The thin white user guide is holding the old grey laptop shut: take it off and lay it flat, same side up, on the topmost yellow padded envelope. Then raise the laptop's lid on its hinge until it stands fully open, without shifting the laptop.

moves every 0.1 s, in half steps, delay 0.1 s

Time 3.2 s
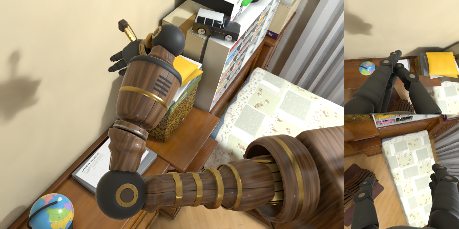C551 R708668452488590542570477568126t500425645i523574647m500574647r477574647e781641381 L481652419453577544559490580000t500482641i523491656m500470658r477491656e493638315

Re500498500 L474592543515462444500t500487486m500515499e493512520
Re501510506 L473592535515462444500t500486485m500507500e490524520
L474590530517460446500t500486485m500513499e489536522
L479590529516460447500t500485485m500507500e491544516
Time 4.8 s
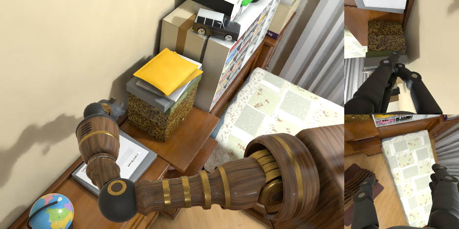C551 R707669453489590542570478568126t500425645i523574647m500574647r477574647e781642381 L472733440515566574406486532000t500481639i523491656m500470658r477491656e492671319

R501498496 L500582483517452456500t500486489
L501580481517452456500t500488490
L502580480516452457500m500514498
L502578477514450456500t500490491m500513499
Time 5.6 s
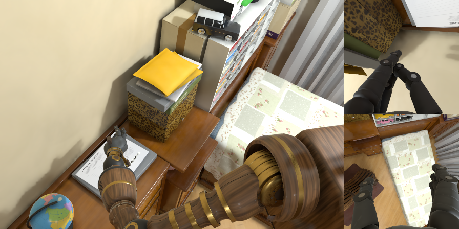C551 R708669453489590542570477568126t500425645i523574647m500574647r477574647e781638379 L473768430484543589426554460000t500479638i523491656m500470657r477491656e506701307

L509562470513448458500t500490491m500513499
L508562471512448459500t500487488
L510562473512448459500t500488490
L512560477510448458500t500490491m500513498
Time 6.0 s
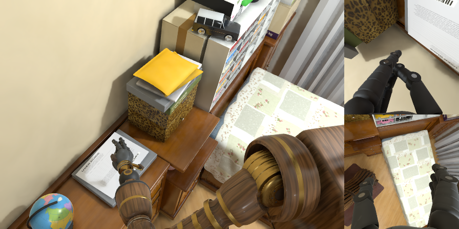C551 R707669453489590542570477568126t500425645i523574647m500574647r477574647e781638379 L474780424466543583461574445000t500479638i523491656m500469658r477491656e518714304

L512558479510446458500t500488490
L511556481509448460500t500490492m500513498
L510554485508450461500t500489491m500514498
L510548490506454465500t500491492m500516498
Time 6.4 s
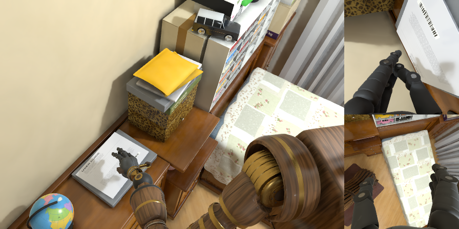C551 R708669453489590542570477568126t500425645i523574647m500574647r477574647e781638379 L477792420450551570508583445000t500478638i523491656m500470657r477491656e529725306

L507542493503460468500t500489490m500513499
L505536496501466474500t500491492m500517498
R498500499 L503528500501474481500t500490490m500513500
L501522498502480484500t500491491m500516499
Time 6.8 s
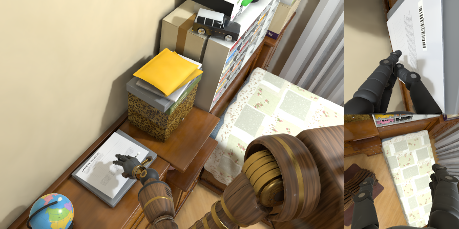C551 R708669453489590542570477568126t500425645i523574647m500574647r477574647e781637379 L478800419445561557538579452000t500478638i523491656m500470657r477491656e534731311

L500516497501484488500t500489490m500513500
L501510498500490493500t500490491m500514499
L500504500t500491492
Lt500489491m500514498
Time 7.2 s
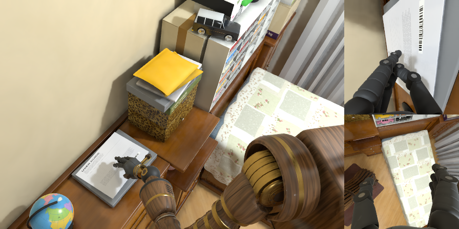C551 R708669453489590542570477568126t500425645i523574647m500574647r477574647e781637378 L478803419444564552547577456000t500479638i523491656m500469658r477491656e536732313

Lt500490492
Lt500489491
Lt500491492m500515498
Lt500490491m500513499
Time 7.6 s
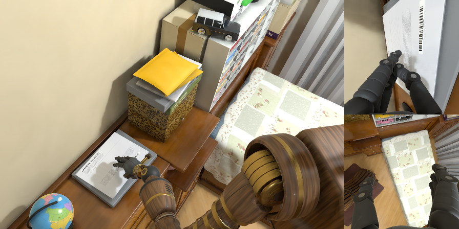C551 R707669453489590542570478568126t500425645i523574647m500574647r477574647e781637379 L478803419444564552547577456000t500478638i523491656m500470657r477491656e536732313

Lt500491492m500516498
L498500499t500492492m500513499
L499502502500500500500t500490491m500516499
Lt500491491m500513500
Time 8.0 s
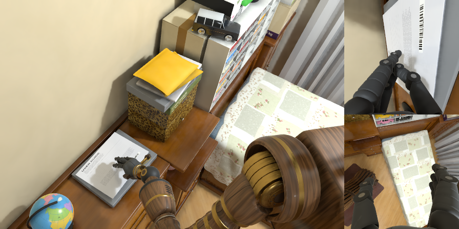C551 R708669453489590542570477568126t500425645i523574647m500574647r477574647e781641381 L478803419444564553547577456000t500478638i523491656m500469657r477491656e536732314

Lm500516499
L499500494t500489490m500514499
L497500493t500487489
L487500501500498500500t500490492m500514498
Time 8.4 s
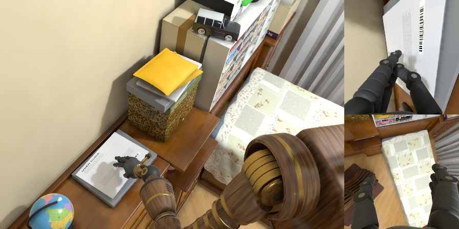C551 R708669453489590542570477568126t500425645i523574647m500574647r477574647e781638379 L478803419444564552547577456000t500478638i523491656m500469657r477491656e535732314

L475502511500496497500t500489491m500514498
L460506525500494497500t500491493
L444508537498492499500t500490492
L435510542497490498500m500517497
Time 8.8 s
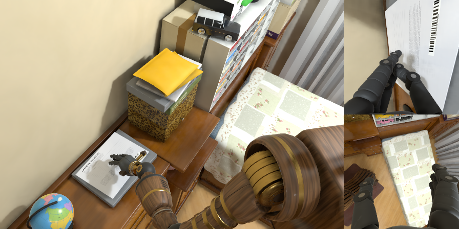C551 R708669453488590542570478568126t500425645i523574647m500574647r477574647e781638379 L468804426442565549550576458000t500477638i523491656m500469657r477491656e533733322

L433510543498488496500t500492493m500514498
L435514540498486496500t500491492m500517497
L440518536498484496500t500489489m500516498
L460520528498484496500t500492492m500512500
